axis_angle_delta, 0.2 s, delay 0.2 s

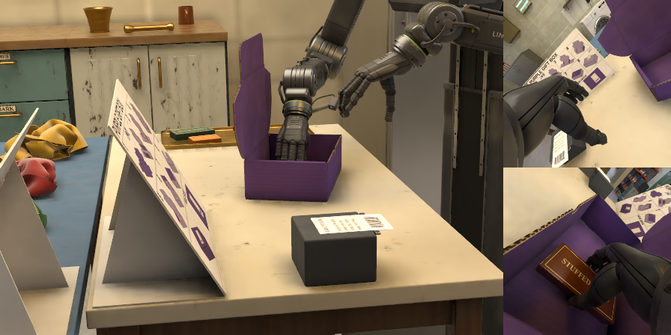R 422 -24 20, 0 0 -100, 69 72 0, 54, tips 13 3 105, 18 70 106, 3 69 105, -11 69 102, -23 65 92. L 483 282 201, 15 -7 -99, -89 42 -17, 70, tips 12 2 104, 17 -81 105, 3 -81 106, -10 -81 102, -23 -81 89. Base. Camera 1402 1439 497, -49 -83 -26, -86 51 -3

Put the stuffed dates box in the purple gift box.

right position: -0.1 0.0 -0.5; rotation: -0.99 -0.04 0.10 0.1; gripper: 6.6; thumb: 0.0 -0.7 0.0; index: 0.0 0.9 0.0; middle: 0.0 1.1 0.0; ring: 0.0 1.2 0.0; little: 0.0 1.3 -0.1
left position: 0.0 0.0 0.0; gripper: 7.0; thumb: 0.0 0.0 0.0; index: 0.0 0.0 0.0; middle: 0.0 0.0 0.0; ring: 0.0 0.0 0.0; little: 0.0 0.1 0.1
base: 0.0 0.0 0.0
